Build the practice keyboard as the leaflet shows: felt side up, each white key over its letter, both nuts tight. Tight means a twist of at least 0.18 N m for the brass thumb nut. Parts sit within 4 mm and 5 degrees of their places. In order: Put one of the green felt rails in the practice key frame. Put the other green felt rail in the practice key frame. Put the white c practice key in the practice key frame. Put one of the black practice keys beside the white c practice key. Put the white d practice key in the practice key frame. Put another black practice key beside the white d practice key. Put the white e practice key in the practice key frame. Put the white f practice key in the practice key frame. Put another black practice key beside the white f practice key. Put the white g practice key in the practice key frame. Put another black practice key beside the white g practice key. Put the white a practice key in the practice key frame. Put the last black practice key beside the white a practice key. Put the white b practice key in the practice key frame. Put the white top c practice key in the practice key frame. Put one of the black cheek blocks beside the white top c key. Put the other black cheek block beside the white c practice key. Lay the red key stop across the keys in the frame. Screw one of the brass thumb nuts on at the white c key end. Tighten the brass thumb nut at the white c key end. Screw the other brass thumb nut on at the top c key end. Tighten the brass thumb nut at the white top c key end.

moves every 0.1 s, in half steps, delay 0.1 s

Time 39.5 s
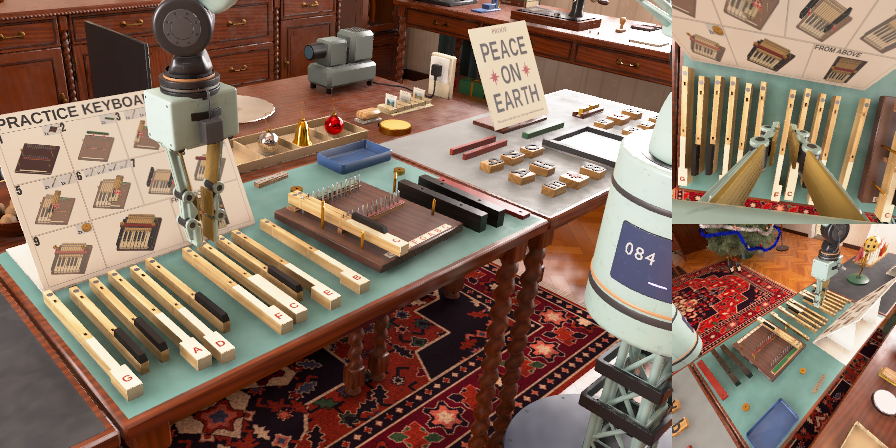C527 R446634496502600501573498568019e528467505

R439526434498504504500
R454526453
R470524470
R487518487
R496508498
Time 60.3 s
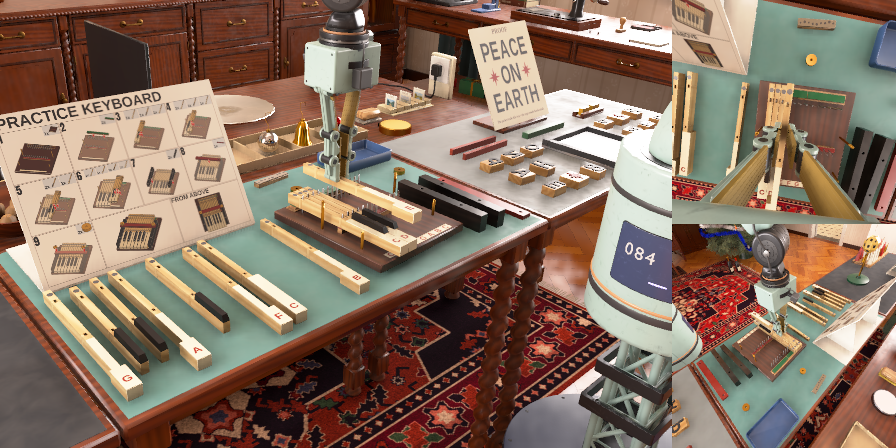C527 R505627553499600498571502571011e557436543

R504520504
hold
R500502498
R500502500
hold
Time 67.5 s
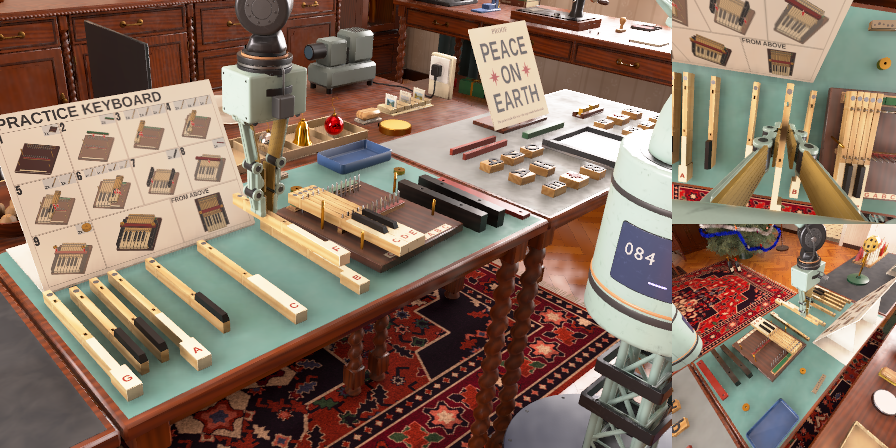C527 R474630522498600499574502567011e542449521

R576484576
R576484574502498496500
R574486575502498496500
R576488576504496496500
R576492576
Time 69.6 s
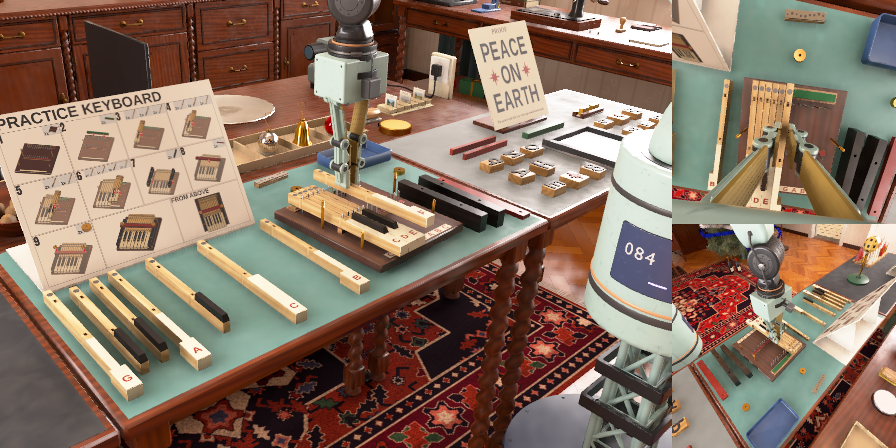C527 R509632557500600500571500571011e555439546

R500524500
R500526500
R500520500
R500514500
hold
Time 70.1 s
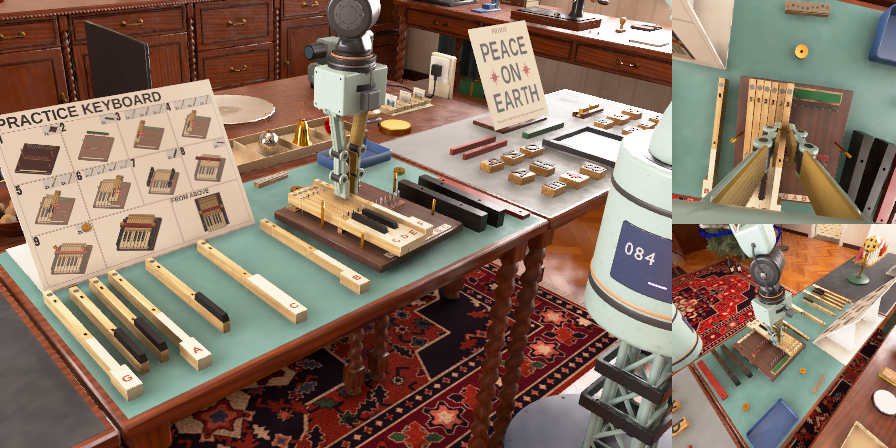C527 R509638557500600500571500571011e551443547

R500502500
hold
hold
R500500500500500500510
R500500500500500500507
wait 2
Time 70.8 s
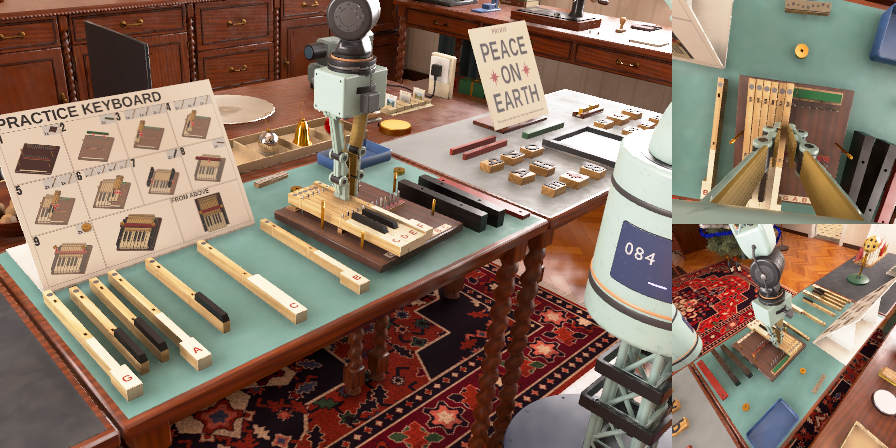C527 R509638557500600500571500571017e550443547

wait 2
R498488496
R493468492
R478454478
R455454459
R437468441
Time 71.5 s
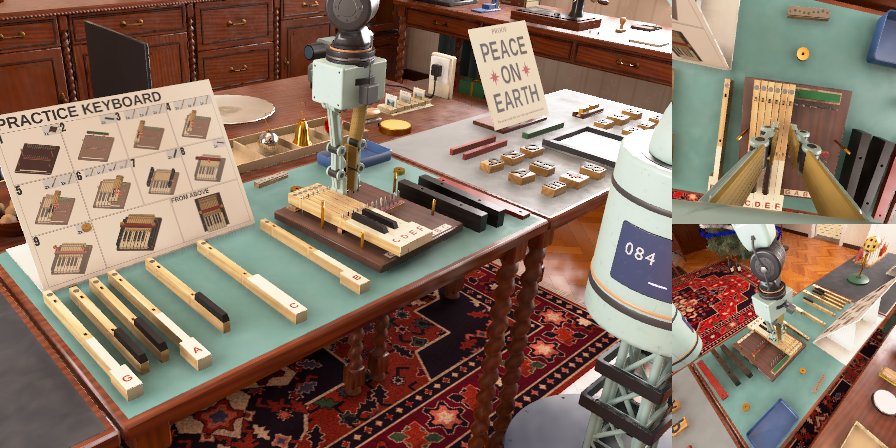C527 R507633555500600500571500571019e553440545

R426486429500502500500
R422502426
R420510424498502500500
R422512424
R422514424498502502500
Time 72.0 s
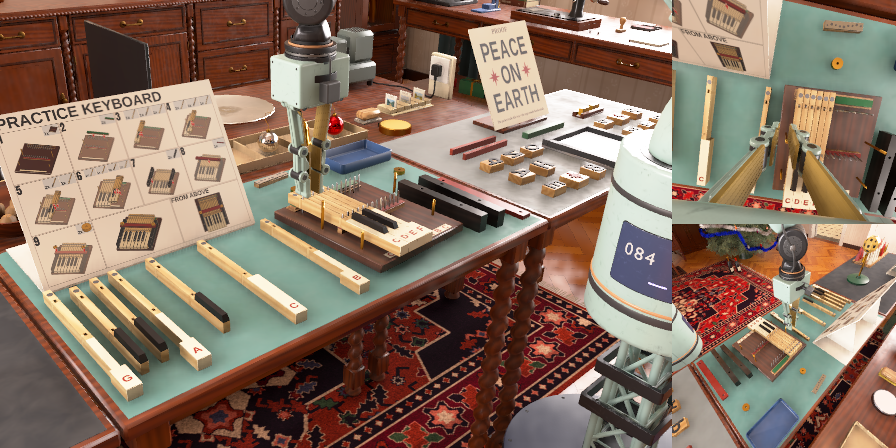C527 R489629538501600501572499570019e548443532

R420516424
R420516426498502504500
R420514426
R422514426
R420514424496502504500
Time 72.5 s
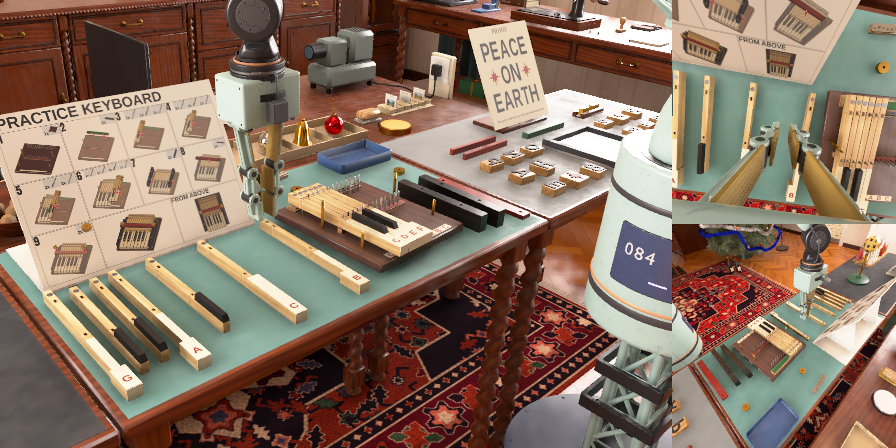C527 R469633519502600501573498568019e538453519

R422516424
R422516426
R422518426498502504500
R427520431
R433520437
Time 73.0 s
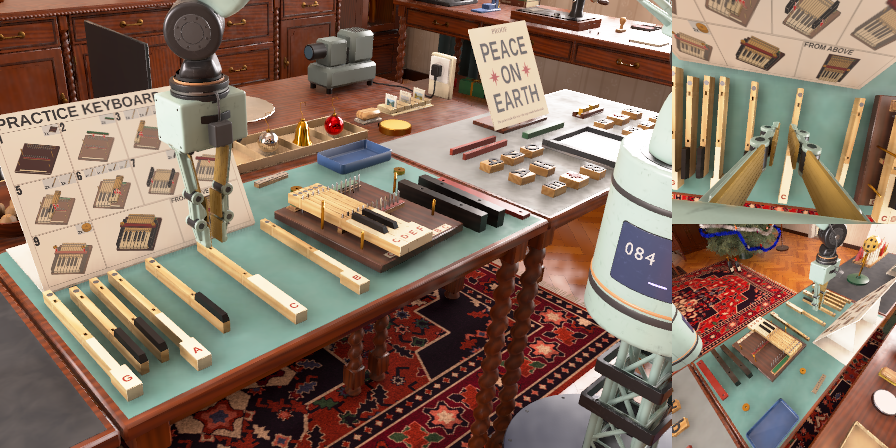C527 R449636500502600501574498567019e528466507

R448520452
R463522467
R481518481
R492514495
hold
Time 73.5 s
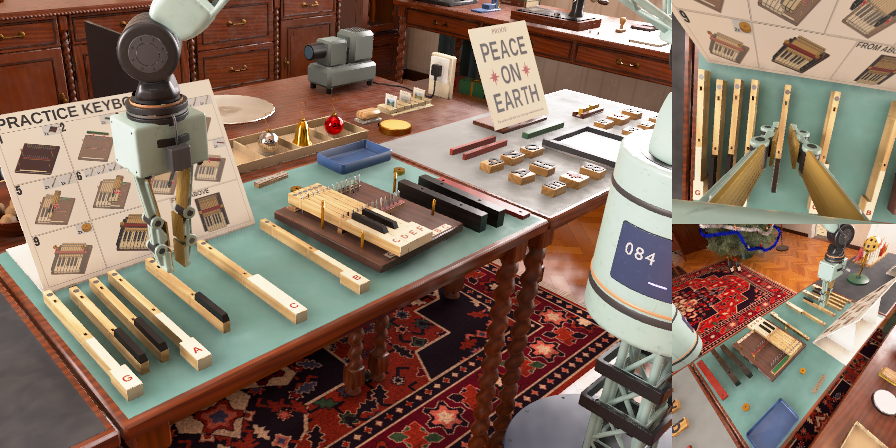C527 R437641488501600501574498567019e522477500

R500502502
hold
hold
hold
R500508500
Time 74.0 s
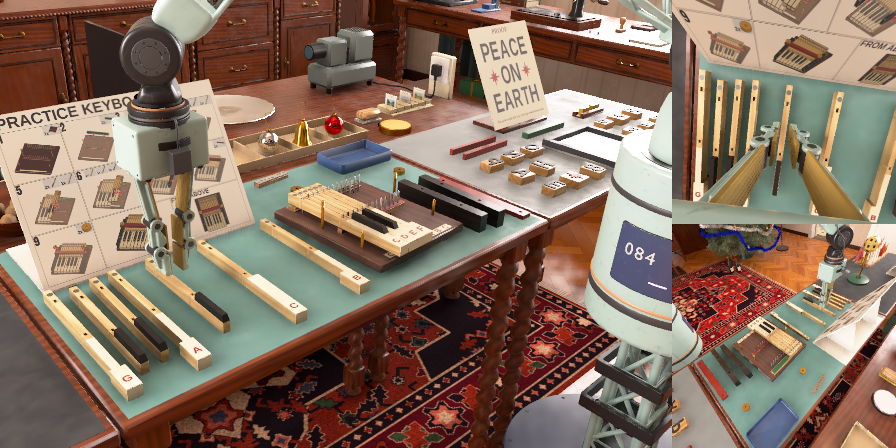C527 R437642488500600500574500567019e522477501

R500518498
R500526498
R500526498
R500520500
R500514500
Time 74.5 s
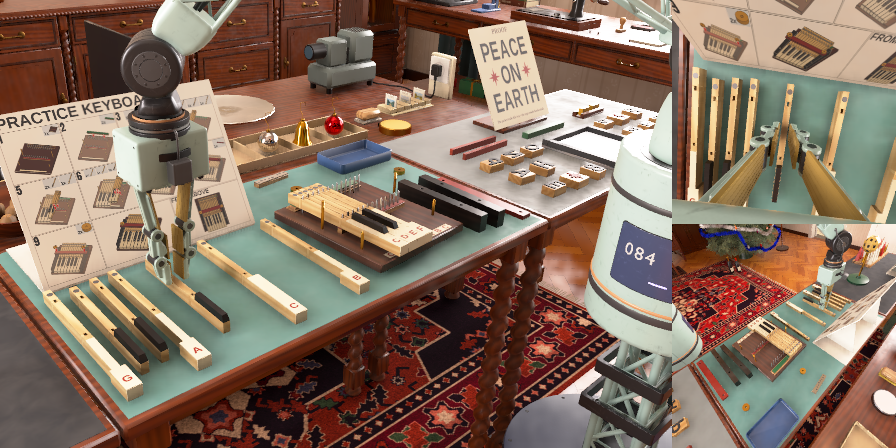C527 R437647488500600500574500567019e521480500

R500506500
hold
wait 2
R500500500500500500481
hold
hold
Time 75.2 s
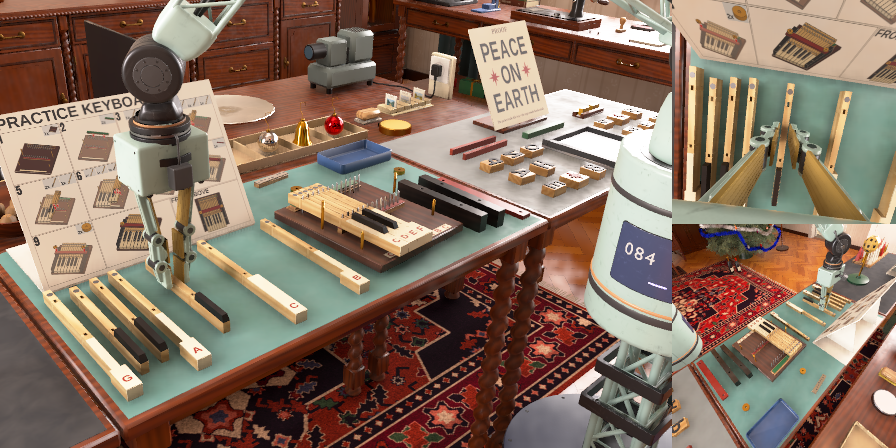C527 R437648488500600500574500567019e520481500

hold
hold
hold
R504488506
R513468513
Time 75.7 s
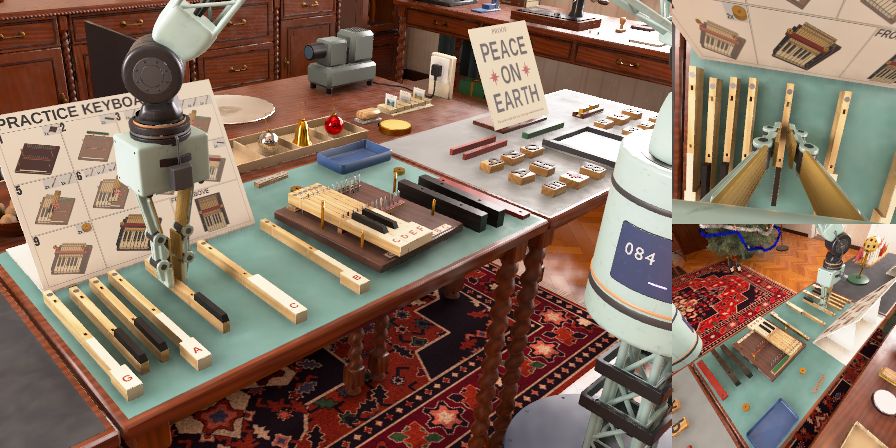C527 R437648488500600500574500567011e520481500

R528450528
R550448546
R567456563500498498500
R578464572
R580474576
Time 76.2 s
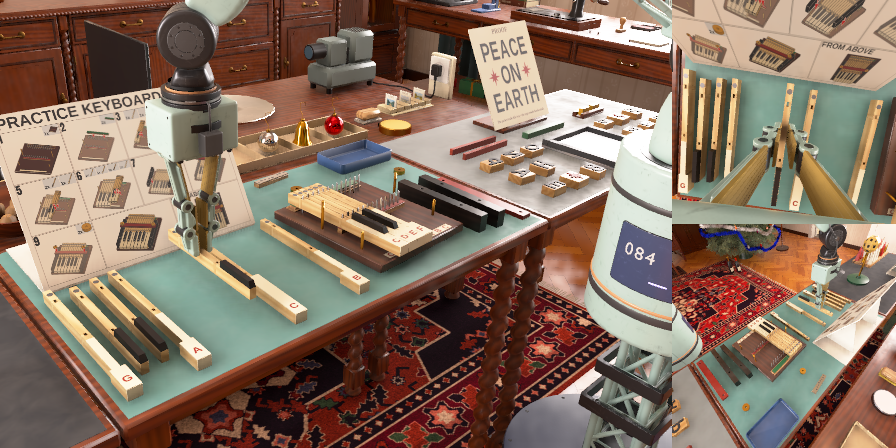C527 R450636501498600500574502568011e530464509

R580478578502498494500
R582480578502498494500
R582480578
R582478578502498496500
R580480578
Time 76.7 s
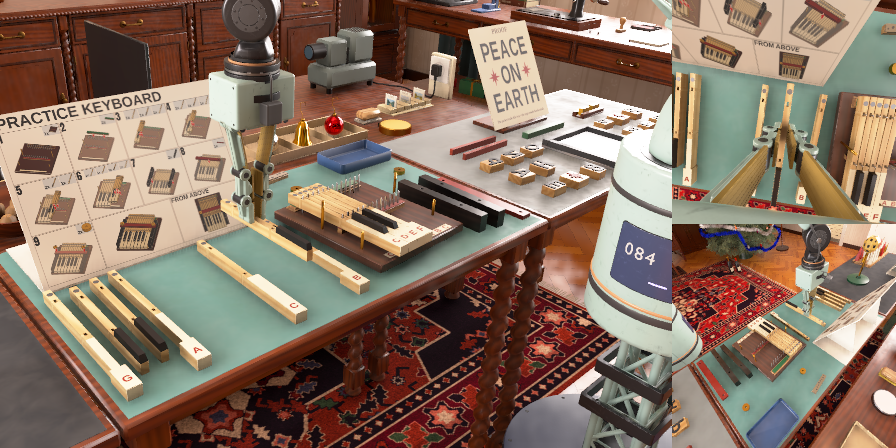C527 R469632519498600499573502568011e539452519

R580480576
R580480576502498496500
R582480578
R582480578502498496500
R582484578
